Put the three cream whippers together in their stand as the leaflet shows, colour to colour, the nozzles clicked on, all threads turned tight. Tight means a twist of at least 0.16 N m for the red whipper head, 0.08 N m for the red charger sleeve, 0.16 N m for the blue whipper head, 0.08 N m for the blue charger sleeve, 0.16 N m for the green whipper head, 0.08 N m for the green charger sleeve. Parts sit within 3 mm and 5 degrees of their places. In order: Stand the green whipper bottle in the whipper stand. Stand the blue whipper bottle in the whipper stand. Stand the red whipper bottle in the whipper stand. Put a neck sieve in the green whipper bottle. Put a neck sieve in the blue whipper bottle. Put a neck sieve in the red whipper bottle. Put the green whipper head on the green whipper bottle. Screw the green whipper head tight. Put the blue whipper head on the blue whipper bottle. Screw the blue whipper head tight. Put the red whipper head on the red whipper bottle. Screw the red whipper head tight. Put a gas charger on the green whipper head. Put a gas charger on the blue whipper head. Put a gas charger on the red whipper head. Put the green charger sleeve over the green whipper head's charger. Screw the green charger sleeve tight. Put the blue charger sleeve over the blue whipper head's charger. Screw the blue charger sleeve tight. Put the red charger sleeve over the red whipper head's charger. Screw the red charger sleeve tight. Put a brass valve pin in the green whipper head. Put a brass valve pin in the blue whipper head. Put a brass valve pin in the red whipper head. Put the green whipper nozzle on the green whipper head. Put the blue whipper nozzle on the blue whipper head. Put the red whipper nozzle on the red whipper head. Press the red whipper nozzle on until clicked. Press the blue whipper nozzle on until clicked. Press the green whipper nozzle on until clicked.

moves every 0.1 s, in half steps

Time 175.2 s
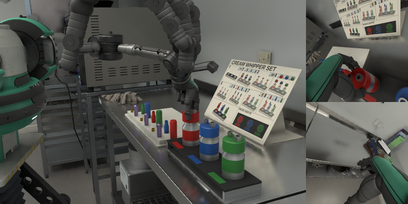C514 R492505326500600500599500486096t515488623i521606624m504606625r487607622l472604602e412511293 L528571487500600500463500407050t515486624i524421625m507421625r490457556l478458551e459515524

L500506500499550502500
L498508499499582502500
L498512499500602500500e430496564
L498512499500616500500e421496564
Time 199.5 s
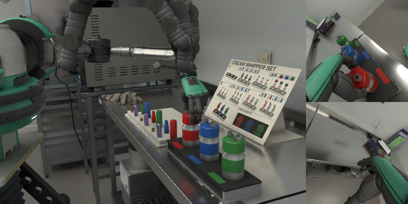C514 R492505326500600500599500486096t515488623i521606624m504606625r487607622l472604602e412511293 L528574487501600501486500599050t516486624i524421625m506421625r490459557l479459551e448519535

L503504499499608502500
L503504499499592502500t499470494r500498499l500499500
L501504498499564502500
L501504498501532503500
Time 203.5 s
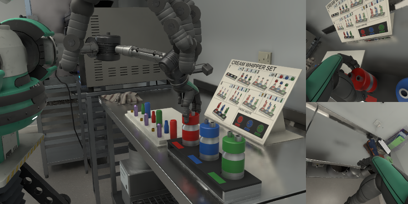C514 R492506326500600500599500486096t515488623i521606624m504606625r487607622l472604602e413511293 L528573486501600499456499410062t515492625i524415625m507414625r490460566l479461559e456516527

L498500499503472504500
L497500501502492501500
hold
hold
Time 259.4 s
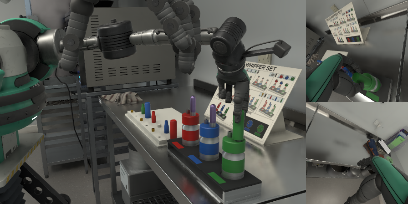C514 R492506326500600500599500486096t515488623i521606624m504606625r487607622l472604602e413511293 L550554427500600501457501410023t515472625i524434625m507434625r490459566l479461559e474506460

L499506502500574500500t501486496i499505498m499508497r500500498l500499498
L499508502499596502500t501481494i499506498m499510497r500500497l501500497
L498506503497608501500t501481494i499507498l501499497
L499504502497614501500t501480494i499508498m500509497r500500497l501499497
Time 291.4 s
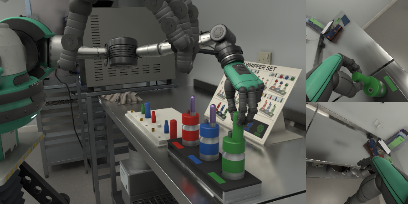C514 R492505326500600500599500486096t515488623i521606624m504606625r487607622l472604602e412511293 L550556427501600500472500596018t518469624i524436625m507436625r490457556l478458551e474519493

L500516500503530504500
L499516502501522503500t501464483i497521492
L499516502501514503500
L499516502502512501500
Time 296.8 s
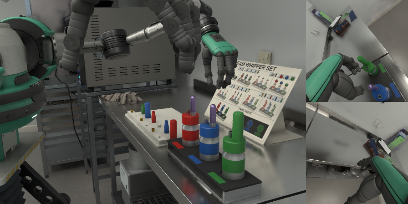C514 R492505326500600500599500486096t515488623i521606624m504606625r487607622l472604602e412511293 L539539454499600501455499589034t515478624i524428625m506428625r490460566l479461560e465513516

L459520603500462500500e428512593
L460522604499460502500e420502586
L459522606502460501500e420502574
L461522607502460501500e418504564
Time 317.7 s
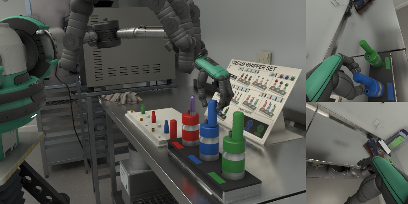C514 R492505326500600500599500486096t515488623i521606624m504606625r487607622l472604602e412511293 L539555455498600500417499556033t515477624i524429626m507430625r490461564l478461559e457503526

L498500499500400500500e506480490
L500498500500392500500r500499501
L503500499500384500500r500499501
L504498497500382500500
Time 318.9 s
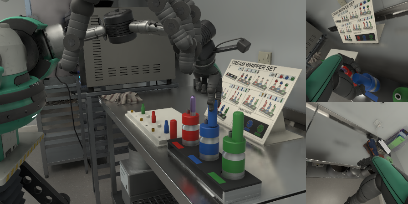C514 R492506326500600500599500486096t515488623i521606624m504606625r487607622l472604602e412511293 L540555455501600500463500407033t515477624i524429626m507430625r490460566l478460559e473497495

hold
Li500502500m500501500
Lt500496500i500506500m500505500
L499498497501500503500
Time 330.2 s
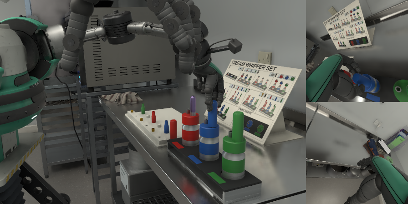C514 R492505326500600500599500486096t515488623i521606624m504606625r487607622l472604602e412511293 L540555455501600500453500412032t515477624i524430626m506430625r490460566l479461560e471498500

L498500499501460503500
hold
L497498501500498500500
hold
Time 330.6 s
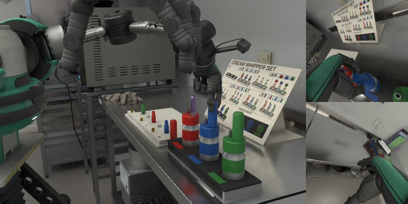C514 R492505326500600500599500486096t515488623i521606624m504606625r487607622l472604602e413512293 L539555455501600500463500407032t515477624i524430626m506430625r490460566l479461560e473498495

hold
L501500498t500499500i500502500m500501500
L501500498501500503500t500495500i500506500m500504500
hold
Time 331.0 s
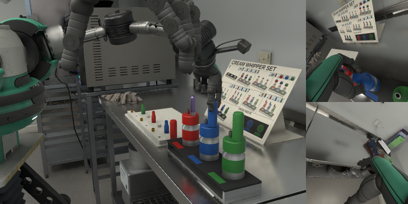C514 R492506326500600500599500486096t515488623i521606624m504606625r487607622l472604602e413512293 L539555455500600500463500407027t515475624i524433626m506432625r490460566l479461560e473498494

L500500500t500495500i500506500m500504500
Lt500496500i500506500m500505500
L500500500500504500500t500496500i500501500
L500502500500524500500t500499500i499503499m499500500
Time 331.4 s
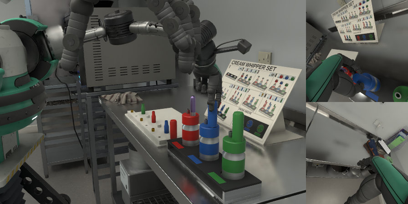C514 R492505326500600500599500486096t515488623i521606624m504606625r487607622l472604602e413512293 L540555455499600500461500408021t515472625i524436626m506435626r490460566l479461560e473498494

L500506500500548500500t501489497i499506498m500503498r500500499l500500499
L499508502500578500500t502481494i498512497m500508497r500500497l500500497
L499510502500602500500t502475491i498514496m500511496e465498588
L499510502498614499500i498514495r500500497e452500599
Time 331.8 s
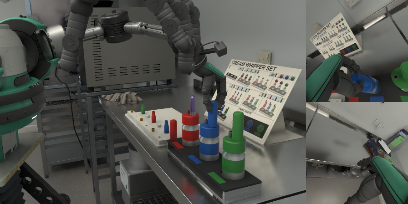C514 R492505326500600500599500486096t515488623i521606624m504606625r487607622l472604602e412511293 L539555455499600501417500444018t515470624i524437626m506436625r490460563l479460557e469497506

L497508501497618501500t502476491r500500497l501499498e447506594
L499510502499618502500r500500497l501499498e453524581
L499508502500618500500r500500497l501499498e455526569
L501508503500610500500r500500497l500500498
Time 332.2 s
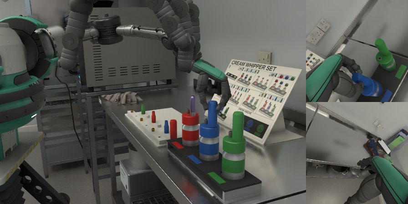C514 R492505326500600500599500486096t515488623i521606624m504606625r487607622l472604602e412511293 L539556455500600501402499521018t515470624i525438625m506436625r491460560l479459555e459500522

L501508503498604499500
L501508503499598502500r500499497l500500498
L503508504499596502500
L503508502499596502500e523552479
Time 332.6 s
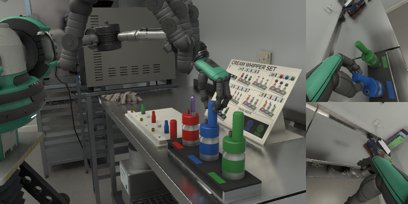C514 R492505326500600500599500486096t515488623i521606624m504606625r487607622l472604602e412511293 L539556455500600501436499577018t515470624i525438625m506436625r491459557l479459553e458506525

L503508504499602502500r499499499l500499498
L501508503499610502500
L502508501499614502500
L503510499499614502500m499510496r500498499
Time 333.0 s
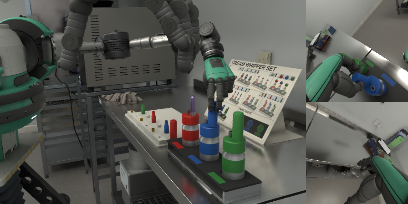C514 R492505326500600500599500486096t515488623i521606624m504606625r487607622l472604602e412511293 L540556455501600501505499600018t515470624i525438625m506436625r490459557l478458551e467514514

L501510498499600502500e556486375
L500508500501580503500
L499506502502548501500
hold
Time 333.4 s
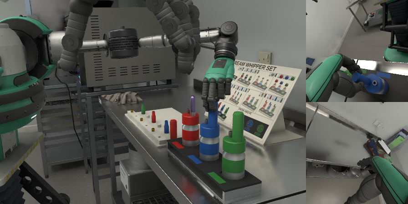C514 R492506325500600500599500486096t515488623i521606624m504606625r487607622l472604602e412511293 L540556455501600500550500587018t515470624i525438625m505436624r490457556l478458551e475511493

hold
hold
Lt502488496i498507498m500505498
L501504498t500501500i500501500m500501500
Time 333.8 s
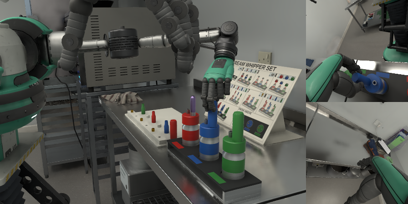C514 R492505326500600500599500486096t515488623i521606624m504606625r487607622l472604602e412511293 L539556455501600500550499587019t515471624i524438625m505436624r490457556l478458551e475511492

Li500499500m500499500
L502504501502496501500t500501500i500498500m500498500
L501500503501478503500t500501500i500497500m500497500
L501496503501454503500t500502500i500497500m500497500
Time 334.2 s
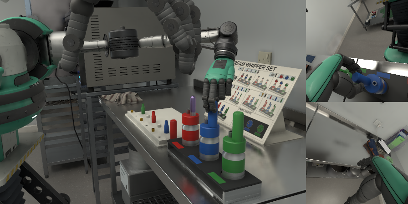C514 R492506326500600500599500486096t515488623i521606624m504606625r487607622l472604602e412511293 L540556455499600501542499591024t515473624i525435626m505434624r490457556l478458551e475511494

L501494503501424503500t500504500i500493500m500495501r500501504l500501503
L498496503500400500500i499494499m501497500e450500623
L496498503498388499500i499496499m501498500r500502507l501502506
L496498500498384499500i499500500l500501504
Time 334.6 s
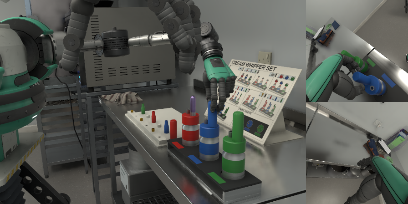C514 R492505326500600500599500486096t515488623i521606624m504606625r487607622l472604602e412511293 L539556456498600501476499597032t515477624i524429625m506430625r490459561l479460555e465512516

L498498499498388499500r500500503l500500502e448470569
L499498497498396499500r500500502l500500502
L499498497498402499500r500500502
L499500497500402500500
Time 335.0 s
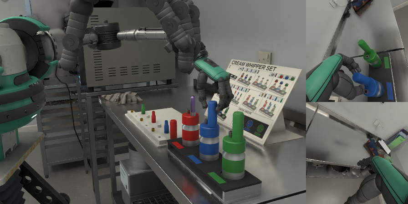C514 R492505326500600500599500486096t515488623i521606624m504606625r487607622l472604602e412511293 L539556455498600500418499558032t515477624i524430625m506430625r490459565l478460558e457505526

L500498500500400500500r500500502l500500502
L500500500500392500500r500501501e521488475
L500500500500386500500
L501500498500382500500e546484434
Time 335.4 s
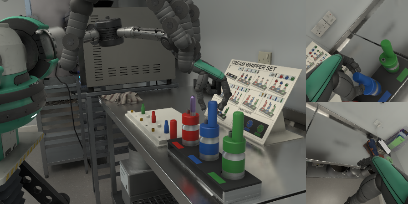C514 R492505326500600500599500486096t515488623i521606624m504606625r487607622l472604602e412511293 L539556455499600498401499487032t515477624i524430625m506430625r490460566l478460560e460502522

L501498498503380499500
L503498499502380501500e553480401
L501500498502384501500
L500498500502400501500e538496407
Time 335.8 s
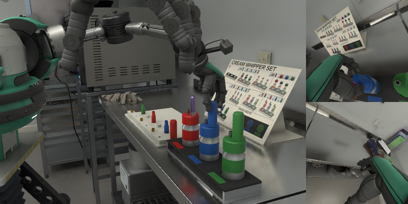C514 R492505326500600500599500486096t515488623i521606624m504606625r487607622l472604602e412511293 L540555455501600499440500420032t515477624i524430625m506430625r490460566l478460560e469498505

L497500498503424504500
L498500499501456503500
hold
hold
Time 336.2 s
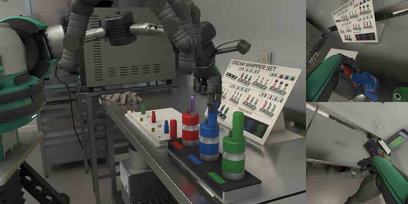C514 R492506326500600500599500486096t515488623i521606624m504606625r487607622l472604602e412511293 L540555455501600499463500407032t515477624i524430625m506430625r490460566l478460560e473499495

L497498501
L497498501502502501500t500496500i500505500m500504500
L498496499
L498496499502500501500t500496500i500505500
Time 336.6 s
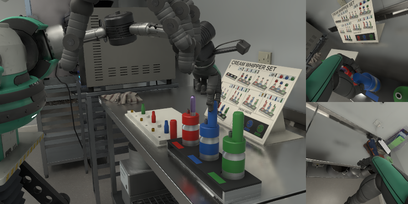C514 R492505326500600500599500486096t515488623i521606624m504606625r487607622l472604602e412511293 L539555455500600500463500407025t515474624i524434625m506433625r490460566l478460560e473499495

Lt500496500i500505500m500504500
L500500500i500501500m500504501
L500500500500504500500t500501501
L498502499500522500500t501497499i500504499m500501499
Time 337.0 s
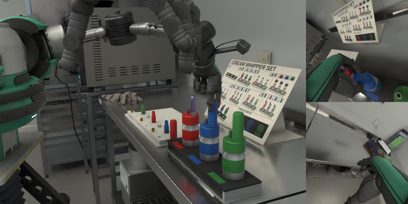C514 R492505326500600500599500486096t515488623i521606624m504606625r487607622l472604602e412511293 L539555455500600501461501408023t515473625i524435626m506436626r490460566l478460560e473499495

L500506500500546500500t501487497i499509498m500504498r500499498l501500498
L499508502500578500500t501484496m500505498r500500497e473490570
L499508502500602500500t501483495i498509497m500506497l501500497e462494589
L496508503499614502500t502482494i498510497m499507497r500500497e453502597
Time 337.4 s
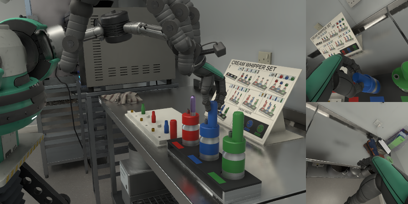C514 R492505326500600500599500486096t515488623i521606624m504606625r487607622l472604602e412512293 L539556455500600501418500443019t515471624i524436625m506437624r490460563l479460557e468498507

L499508502499616502500t502480493i498512496m499508496r500500497l501500498e451514592
L499510502499618502500t502478492i498513496m499509496r500500497l500500498e450522582
L497508501500616500500t502477492i498514496m500510497r500500497l500500498e457524565
Re500504500 L499508502498610499500l500500498e467528548
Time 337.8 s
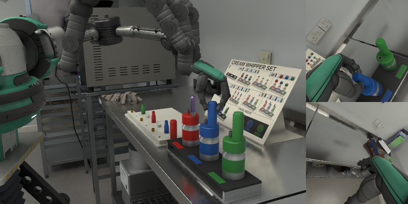C514 R492506326500600500599500486096t515488623i521606624m504606625r487607622l472604602e412511293 L539556455500600501402500519018t515470624i524436625m506437624r490460560l479460555e459500523

L499506502497604501500r500499497l500499498
L501508503497592501500
L501508503499580502500m500510496l500499498
L502508501500556500500
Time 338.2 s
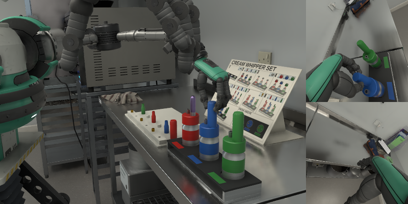C514 R492505326500600500599500486096t515488623i521606624m504606625r487607622l472604602e412511293 L539556455500600500430500571018t515470624i524436626m506437625r491459557l479459552e457506526

L500508500499528502500t501477492r499499499
L497508501499508502500
Lr499499499l500499499
hold
L499508502501500503500t503472488i497516494m500512494r500498499
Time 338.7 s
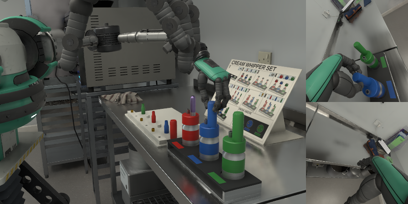C514 R492505326500600500599500486096t515488623i521606624m504606625r487607622l472604602e412511293 L539556455501600499435501576018t514470624i524437626m506437625r490458556l478458551e458508526

L500508500503504504500t504465484i497520492m499516492
L500508500503510504500t505464483
L500512500503520504500
L499516502501528503500
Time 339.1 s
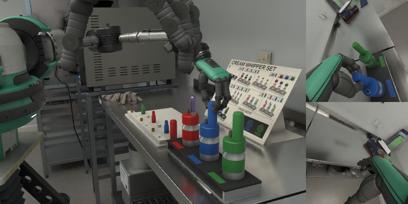C514 R492505326500600500599500486096t515488623i521606624m504606625r487607622l472604602e412511293 L539556455500600501440500580017t514469624i525437625m505437624r490457556l478458551e459508525

L500516500501532503500
L499516502501534503500
L500516500501534503500e514508483
L500516500501534503500
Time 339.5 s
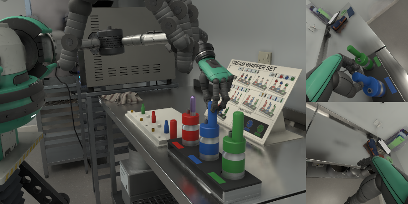C514 R492505326500600500599500486096t515488623i521606624m504606625r487607622l472604602e412511293 L539556455500600500460500592017t515469623i525437625m504437624r490457556l478458551e461510522

L500516500501534503500
L498514499501534503500
L498516499501526503500t503465483i495521491
L498516499503518504500
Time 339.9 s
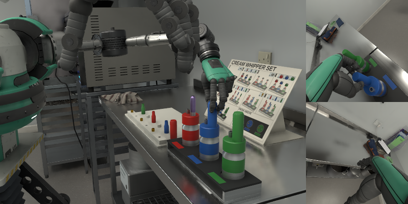C514 R492505326500600500599500486096t515488623i521606624m504606625r487607622l472604602e412511293 L539556455500600500480500598017t516469624i525437625m504438624r490457556l478458551e464512518

L499516502503514504500
L500514500501512503500
L502500501500498500500
Lt500465483
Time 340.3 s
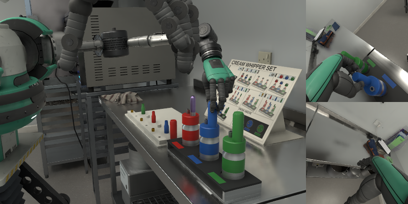C514 R492505326500600500599500486096t515488623i521606624m504606625r487607622l472604602e412511293 L539556455500600501485499599017t517469623i522436625m504438624r490457556l478458551e465512517

L500502500
hold
hold
hold
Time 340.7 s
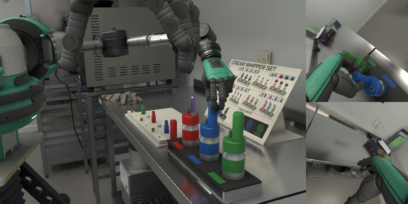C514 R492505326500600500599500486096t515488623i521606624m504606625r487607622l472604602e412511293 L539556455501600501483499599017t516469623i522436625m504438624r490457556l478458551e465512517

L500510500501510503500t500465484
L500516500501520503500
L500516500501524503500
L499516502501526503500
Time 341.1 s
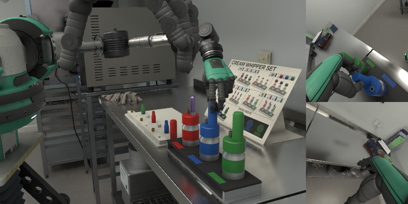C514 R491505326500600500599500486096t515488623i521606624m504606625r487607622l472604602e412511293 L539556455500600500493500600017t516469624i522436625m504438624r490457556l478458551e466513514

L499516502501526503500
L500516500501526503500
L502516501501526503500
L500514500501524503500t499465483m502515493
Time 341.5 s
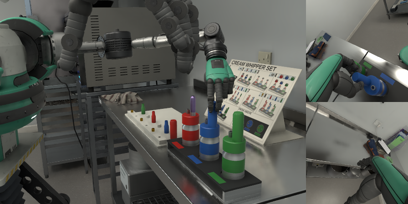C514 R492505326500600500599500486096t515488623i521606624m504606625r487607622l472604602e412511293 L540556455500600500510500600017t516469624i522436625m504438624r490457556l478458551e469513509

L499514502502516501500
Lt496465483
hold
Lt494465483m500514494
hold
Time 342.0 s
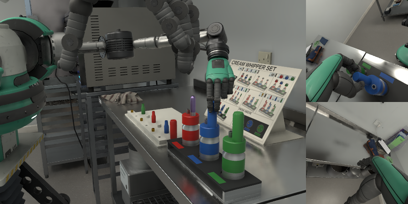C514 R492505326500600500599500486096t515488623i521606624m504606625r487607622l472604602e412511293 L540556455501600500516500599017t518469624i523436625m505438624r490457556l478458551e470513508

L499512502503504504500t496481493i499512496m500507497
L499508502t501500500i500501500m501500500
L500506500t501501500i500499500m501499500
Lt500501500i500498500m501498500
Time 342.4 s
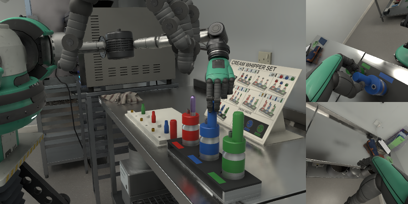C514 R492506326500600500599500486096t515488623i521606624m504606625r487607622l472604602e412511293 L540556455500600501517499599020t519471624i523434626m505438624r490457556l478458551e470513507

Lt499501500i500498500m500497500
Lt499502500i500498500m500497500
L497484501t498507500i500494500m500492501r500502504l500501503
L497454501t498507500m501491501r500501503
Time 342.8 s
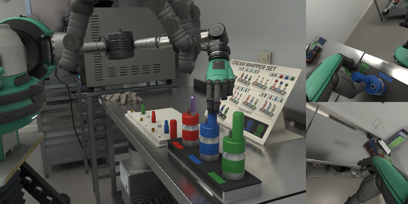C514 R492505326500600500599500486096t515488623i521606624m504606625r487607622l472604602e412511293 L540556455499600501517499598027t518474624i523431626m505433624r490457556l478458551e470513506

L495420509t498504500i501497500m501494501r500502507l501502506e496460503
L490400522m501499501r500500504l500501503e493448508
L487408536500486500500t499500501r500500504l500500503
L482440545500460500500r500500502l500500502
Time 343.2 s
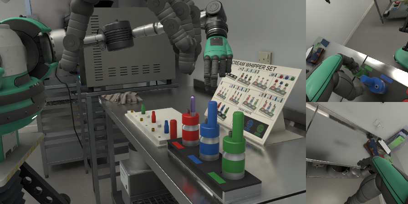C514 R492506326500600500599500486096t515488623i521606624m504606625r487607622l472604602e412511293 L538539459499600501515499599035t516478624i524428626m507428625r490458563l478460556e469505509

L481470551500438500500t499500500r500500502
L479492555499426502500
L478508556497422501500r500500502l501500501
L476518560498420499500r500501501e418502585
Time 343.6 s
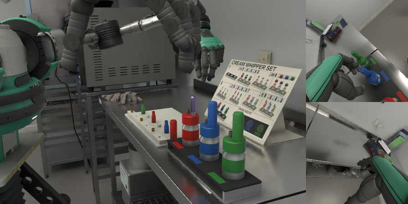C514 R492505326500600500599500486096t515488623i521606624m504606625r487607622l472604602e413511293 L534536470499600500468499595035t515478624i524428626m507428625r490459565l478460558e456505527

L473526565500420500500r500501501e413496573
L471532569499420502500r500501501l500501501
L469538572499420502500
L471538573500420500500
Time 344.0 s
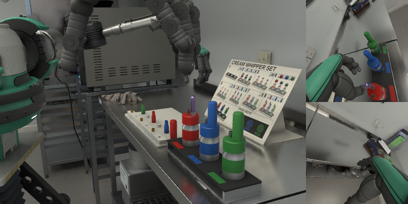C514 R492506326500600500599500486096t515488623i521606624m504606625r487607622l472604602e412511293 L528542483499600499423499563035t515478624i524428626m507428625r490460566l479461559e439505541

L472538571500420500500
L472538571499420502500
L473536570499420502500
L474540568499420502500
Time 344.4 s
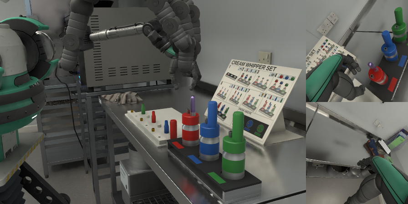C514 R492505326500600500599500486096t515488623i521606624m504606625r487607622l472604602e412511293 L523550498499600498401499514035t515478624i524428626m507428625r490460566l478461560e426508546

L476542564502420501500
L479544559502420501500
L480548553502424501500
L483554548500432500500e507504499
